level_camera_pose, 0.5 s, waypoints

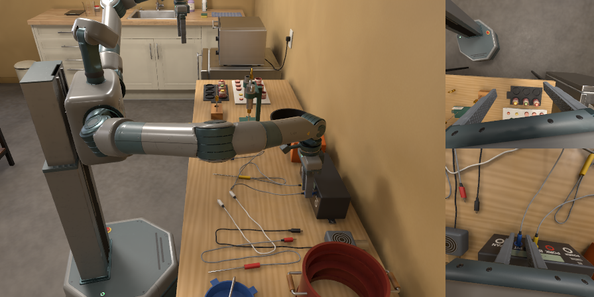R 303 758 894, 10 100 0, -3 0 100, 30. L -211 472 1795, 0 100 0, -23 0 97, 128. Base. Camera 814, 1 55 84, 100 -1 0
R576689474510600500497500600030 L447618699500600500477500597128 B500500500

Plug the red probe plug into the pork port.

R568684462510600501493500600035
